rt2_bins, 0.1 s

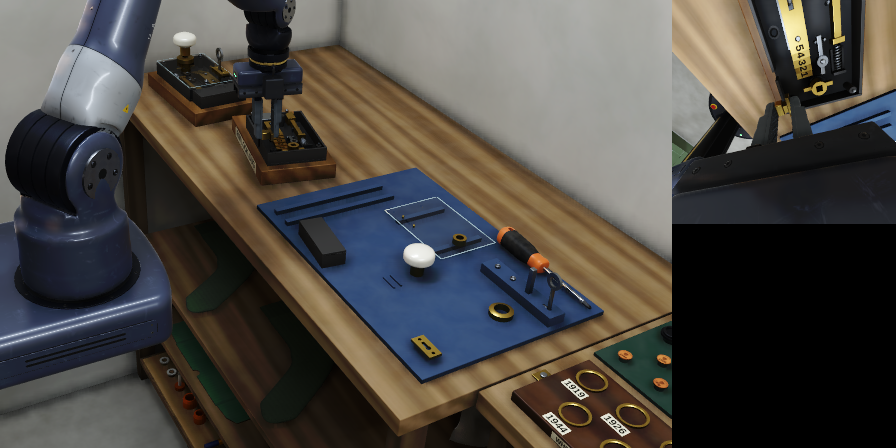R 462 248 88, 0 -1 -100, 98 -19 0, 19. Base. Camera -147 -972 755, 45 72 -53, 87 -50 7

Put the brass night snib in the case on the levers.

0 128 133 126 128 128 128 255 128 128 128
